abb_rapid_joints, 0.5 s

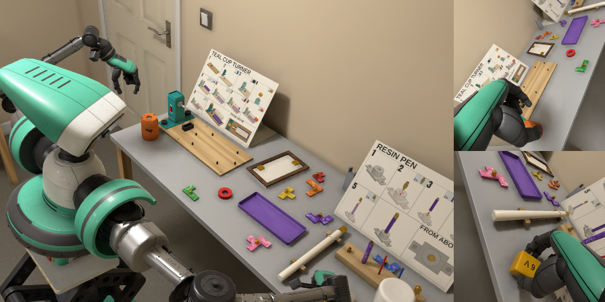R joints 84 90 -90 69 132 -61 -74, 440 -581 21, 1 0 -100, 78 62 0, 33, tips 15 22 124, 25 70 125, 6 70 125, -10 40 61, -21 40 55. L joints 139 88 -93 117 111 -85 1, 398 304 311, -2 0 -100, -82 57 1, 23, tips 15 -20 124, 15 -73 125, 6 -44 74, -10 -40 66, -22 -39 59. Torso joints 223. Base. Camera -265 -871 1068, 57 56 -61, 73 -68 6
T_ROB_R: MoveAbsJ [83.7,90.1,-90.1,69.3,132.3,-60.8,-74.4], vmax, fine, tool0;
T_ROB_R: g_MoveTo 33.3;
T_ROB_R: Set_thumb [15.4,22.0,124.2];
T_ROB_R: Set_index [24.6,70.2,125.4];
T_ROB_R: Set_middle [5.7,70.4,124.8];
T_ROB_R: Set_ring [-9.5,40.4,61.1];
T_ROB_R: Set_little [-20.8,40.0,55.0];
T_ROB_L: MoveAbsJ [138.9,87.7,-93.0,117.1,111.0,-85.4,0.6], vmax, fine, tool0;
T_ROB_L: g_MoveTo 23.3;
T_ROB_L: Set_thumb [14.8,-20.3,124.4];
T_ROB_L: Set_index [15.3,-73.3,125.2];
T_ROB_L: Set_middle [6.1,-43.8,73.9];
T_ROB_L: Set_ring [-9.9,-40.4,66.1];
T_ROB_L: Set_little [-21.6,-39.1,59.4];
Set_torso [223.3];
Set_base [0.0,0.0,0.0];

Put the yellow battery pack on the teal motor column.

T_ROB_R: MoveAbsJ [85.4,92.1,-87.3,73.4,128.1,-62.2,-68.4], vmax, fine, tool0;
T_ROB_R: g_MoveTo 18.7;
T_ROB_R: Set_thumb [20.4,67.1,104.0];
T_ROB_R: Set_index [21.3,45.7,117.4];
T_ROB_R: Set_middle [5.1,47.7,115.0];
T_ROB_R: Set_ring [-9.5,40.9,57.6];
T_ROB_R: Set_little [-21.0,40.7,52.2];
T_ROB_L: MoveAbsJ [138.9,87.8,-93.0,117.1,111.0,-85.4,0.5], vmax, fine, tool0;
T_ROB_L: g_MoveTo 23.1;
T_ROB_L: Set_thumb [14.9,-20.4,123.7];
T_ROB_L: Set_index [15.2,-73.3,125.1];
T_ROB_L: Set_middle [6.6,-43.9,73.6];
T_ROB_L: Set_ring [-9.9,-40.2,65.8];
T_ROB_L: Set_little [-21.4,-39.1,59.5];
Set_base [0.1,0.0,0.0];
